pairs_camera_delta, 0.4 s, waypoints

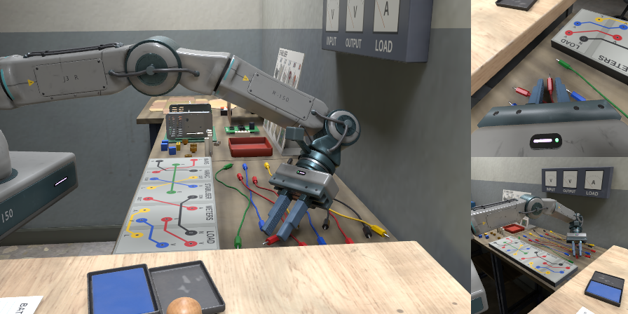R 70 125 803, -53 77 -35, -70 -17 69, 23. Base. Camera 354, -1 -96 -26

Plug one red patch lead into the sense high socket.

position x=+0 y=+10 z=+3 | base forward=+0 left=+0 turn_left=+0.0
